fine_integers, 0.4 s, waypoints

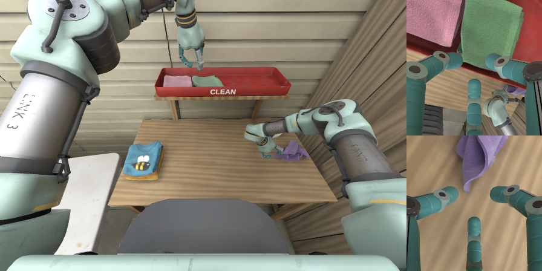R 541 -388 77, 8 -67 -74, -100 -3 -8, 43, tips 0 -30 147, 26 15 147, -25 15 147. L 697 28 481, 35 -13 -93, 78 -50 37, 32, tips 0 24 147, 21 -12 147, -21 -12 147. Base. Head 0 48. Camera 107 -1 700, 66 0 -75, 0 -100 0
54078,-38752,7663,18239,-18233,7795,4320,0,-2986,14678,2562,1515,14710,-2529,1456,14712,69732,2802,48139,24736,13760,3645,3232,0,2376,14661,2121,-1202,14656,-2122,-1193,14684,0,0,0,2,8382

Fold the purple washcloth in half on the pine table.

54710,-43290,3050,18237,-18263,7828,4354,0,-2977,14675,2501,1466,14701,-2506,1431,14705,69735,2800,48132,24731,13760,3643,3280,0,2444,14717,2137,-1199,14651,-2155,-1252,14677,-2,24,4,5,8383
